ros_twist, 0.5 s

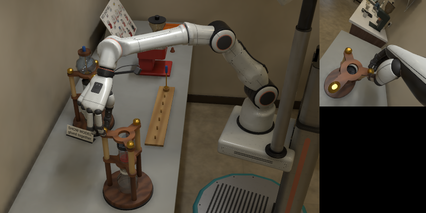R 539 520 326, -1 0 -100, 3 100 0, 16, tips 21 47 176, 33 86 178, 8 84 177, -14 61 80, -31 59 72. Base. Camera -103 1466 1244, 32 -74 -59, -92 -40 -1

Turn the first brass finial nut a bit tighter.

twist: {linear: {x: 0.002, y: -0.001, z: 0.002}, angular: {x: -0.01, y: 0.01, z: -0.63}}
gripper: {position: 0.001}
thumb: {thumb_x: 0.000, thumb_y: 0.000, thumb_z: 0.000}
index: {index_x: 0.000, index_y: 0.000, index_z: 0.000}
middle: {middle_x: 0.000, middle_y: 0.000, middle_z: 0.000}
ring: {ring_x: 0.000, ring_y: 0.000, ring_z: 0.000}
little: {little_x: 0.000, little_y: 0.000, little_z: 0.000}
cmd_vel: {linear: {x: 0.000, y: 0.000}, angular: {z: 0.000}}
